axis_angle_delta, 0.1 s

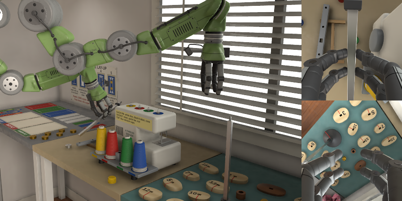R 463 -587 391, 0 0 -100, 66 75 0, 30, tips 19 -23 147, 18 23 146, -18 23 146, -18 -23 146. L 489 36 179, 39 -3 -92, 6 -100 5, 7, tips 18 11 145, 18 -12 146, -18 -12 146, -18 11 145. Base. Camera -457 -1275 606, 67 71 -22, 73 -69 1

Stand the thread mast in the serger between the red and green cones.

right position: 0.1 0.0 0.0; rotation: -0.91 0.40 0.13 0.1; gripper: 3.0; index: 0.0 0.0 0.0; middle: 0.0 0.0 0.0; ring: 0.0 0.0 0.0
left position: -3.1 -3.0 3.3; rotation: -0.04 -1.00 0.00 10.0; gripper: 0.0; thumb: 0.0 -2.9 -1.8; index: 0.0 4.1 -3.0; middle: 0.0 4.1 -2.9; ring: 0.0 -4.1 -2.9
base: 0.0 0.0 0.0
